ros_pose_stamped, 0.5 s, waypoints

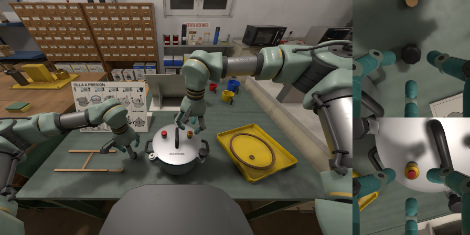R 446 -61 205, 0 0 -100, 81 59 0, 47, tips 0 -32 147, 27 16 146, -27 16 147. L 418 217 72, 0 0 -100, 0 100 0, 47, tips 0 32 147, 27 -16 146, -27 -16 146. Base. Head 0 42. Camera 110 1 566, 74 0 -68, 0 -100 0
right_pose: {position: {x: 0.4464, y: -0.0610, z: 0.2052}, orientation: {x: -0.452, y: -0.892, z: 0.001, w: 0.001}}
right_gripper: {position: 0.0473}
right_thumb: {thumb_x: 0.0000, thumb_y: -0.0318, thumb_z: 0.1466}
right_index: {index_x: 0.0272, index_y: 0.0157, index_z: 0.1461}
right_middle: {middle_x: -0.0274, middle_y: 0.0159, middle_z: 0.1466}
left_pose: {position: {x: 0.4178, y: 0.2173, z: 0.0715}, orientation: {x: 0.000, y: 1.000, z: -0.001, w: 0.001}}
left_gripper: {position: 0.0474}
left_thumb: {thumb_x: 0.0000, thumb_y: 0.0318, thumb_z: 0.1466}
left_index: {index_x: 0.0272, index_y: -0.0162, index_z: 0.1464}
left_middle: {middle_x: -0.0274, middle_y: -0.0161, middle_z: 0.1464}
base: {forward: 0.0000, left: 0.0000, turn_left: 0.000}
head: {pan: 0.000, tilt: 0.738}

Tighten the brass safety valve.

right_pose: {position: {x: 0.4466, y: -0.0616, z: 0.2050}, orientation: {x: -0.452, y: -0.892, z: 0.001, w: 0.001}}
right_gripper: {position: 0.0374}
right_thumb: {thumb_x: 0.0000, thumb_y: -0.0259, thumb_z: 0.1461}
right_index: {index_x: 0.0228, index_y: 0.0131, index_z: 0.1456}
right_middle: {middle_x: -0.0220, middle_y: 0.0126, middle_z: 0.1461}
left_pose: {position: {x: 0.4174, y: 0.2166, z: 0.0582}, orientation: {x: 0.000, y: 1.000, z: -0.001, w: 0.001}}
left_gripper: {position: 0.0476}
left_thumb: {thumb_x: 0.0000, thumb_y: 0.0315, thumb_z: 0.1467}
left_index: {index_x: 0.0274, index_y: -0.0162, index_z: 0.1464}
left_middle: {middle_x: -0.0277, middle_y: -0.0162, middle_z: 0.1465}
base: {forward: -0.0001, left: 0.0001, turn_left: 0.000}
head: {pan: -0.001, tilt: 0.739}
